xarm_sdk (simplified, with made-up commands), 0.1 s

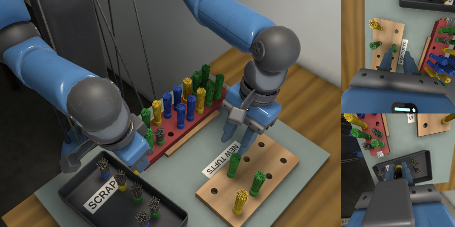R 415 -167 965, -1 25 -97, 100 4 0, 22. L 514 14 954, 0 -24 -97, -100 -3 0, 33. Base. Camera 717 -353 1549, -46 42 -78, 68 74 0
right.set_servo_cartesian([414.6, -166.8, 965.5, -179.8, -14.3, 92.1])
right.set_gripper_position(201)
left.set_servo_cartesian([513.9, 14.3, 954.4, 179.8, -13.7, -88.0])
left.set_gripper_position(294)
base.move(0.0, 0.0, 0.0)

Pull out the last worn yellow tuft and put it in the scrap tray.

right.set_servo_cartesian([429.8, -205.0, 950.2, -180.1, -13.8, 92.1])
right.set_gripper_position(2)
left.set_servo_cartesian([555.2, -19.3, 954.1, 180.0, -13.8, -88.0])
base.move(-0.1, 0.1, 0.0)
